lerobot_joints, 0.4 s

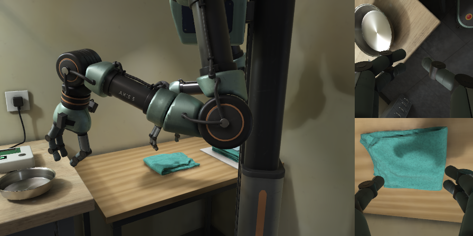R joints -31 11 116 -2 -87 -35, 238 -324 124, -3 -20 -98, 76 64 -15, 89, tips 0 -53 146, 12 53 147, -12 52 147. L joints -20 10 132 17 -93 -4, 367 221 262, 31 -17 -94, -92 18 -34, 22, tips 0 20 145, 12 -19 147, -12 -19 146. Torso joints 909. Base. Camera -2 806 520, 16 -96 -24, -99 -17 1
{"right_j1.pos": -30.8, "right_j2.pos": 10.6, "right_j3.pos": 115.9, "right_j4.pos": -2.3, "right_j5.pos": -87.5, "right_j6.pos": -35.3, "right_grip.pos": 70, "right_thumb_x.pos": 0.0, "right_thumb_y.pos": -53.3, "right_thumb_z.pos": 145.8, "right_index_x.pos": 11.5, "right_index_y.pos": 52.6, "right_index_z.pos": 147.0, "right_middle_x.pos": -11.5, "right_middle_y.pos": 52.4, "right_middle_z.pos": 146.6, "left_j1.pos": -19.5, "left_j2.pos": 9.8, "left_j3.pos": 131.9, "left_j4.pos": 17.3, "left_j5.pos": -92.6, "left_j6.pos": -3.5, "left_grip.pos": 18, "left_thumb_x.pos": 0.0, "left_thumb_y.pos": 20.5, "left_thumb_z.pos": 145.3, "left_index_x.pos": 11.5, "left_index_y.pos": -19.3, "left_index_z.pos": 146.5, "left_middle_x.pos": -11.5, "left_middle_y.pos": -18.8, "left_middle_z.pos": 146.4, "t1.pos": 909.4, "forward.pos": 0.0, "left.pos": 0.0, "turn_left.pos": 0.0}

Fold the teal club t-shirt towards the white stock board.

{"right_j1.pos": -24.3, "right_j2.pos": 6.4, "right_j3.pos": 110.2, "right_j4.pos": -7.0, "right_j5.pos": -92.2, "right_j6.pos": -38.2, "right_grip.pos": 51, "right_thumb_x.pos": 0.0, "right_thumb_y.pos": -44.8, "right_thumb_z.pos": 145.8, "right_index_x.pos": 11.5, "right_index_y.pos": 35.6, "right_index_z.pos": 147.0, "right_middle_x.pos": -11.5, "right_middle_y.pos": 33.8, "right_middle_z.pos": 146.6, "left_j1.pos": -19.5, "left_j2.pos": 9.8, "left_j3.pos": 131.9, "left_j4.pos": 17.3, "left_j5.pos": -92.6, "left_j6.pos": -3.5, "left_grip.pos": 18, "left_thumb_x.pos": 0.0, "left_thumb_y.pos": 20.8, "left_thumb_z.pos": 145.5, "left_index_x.pos": 11.5, "left_index_y.pos": -19.9, "left_index_z.pos": 146.7, "left_middle_x.pos": -11.5, "left_middle_y.pos": -18.9, "left_middle_z.pos": 146.4, "t1.pos": 909.4, "forward.pos": 0.0, "left.pos": 0.0, "turn_left.pos": 0.0}
